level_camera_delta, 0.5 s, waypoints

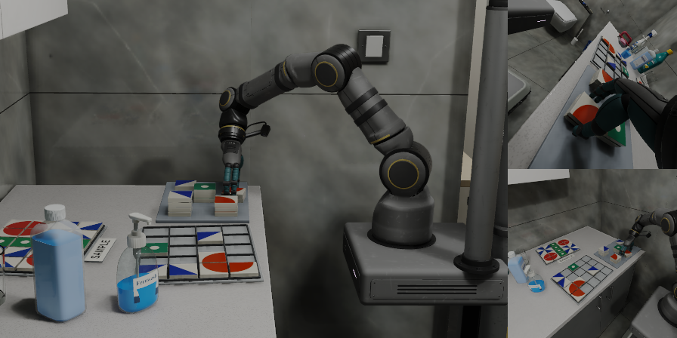R -42 547 1737, 0 100 0, -13 0 -99, 59, tips 13 3 105, 18 75 106, 3 75 105. Base. Camera 1490, 0 27 96, 100 -1 0

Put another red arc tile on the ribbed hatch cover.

R500501499500500500490t500506500i500496500m500494500 B500500500
